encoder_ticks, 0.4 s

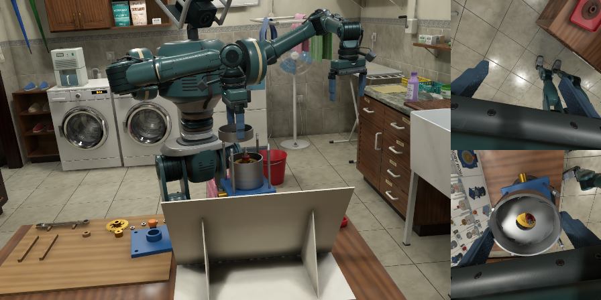R joints 97 21 -85 88 -84 98 -11, 475 -53 1143, 0 0 -100, -98 20 0, 99. L joints -18 116 21 105 114 -84 23, 395 406 1168, 0 0 -100, 0 -100 0, 110. Torso joints 495. Base. Camera 1474 -508 1463, -87 37 -33, 41 91 -6
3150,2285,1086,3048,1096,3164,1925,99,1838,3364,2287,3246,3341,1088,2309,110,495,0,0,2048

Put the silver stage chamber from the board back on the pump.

3129,2238,1072,3023,1073,3136,1943,89,1839,3363,2287,3246,3341,1087,2308,110,495,0,0,2048
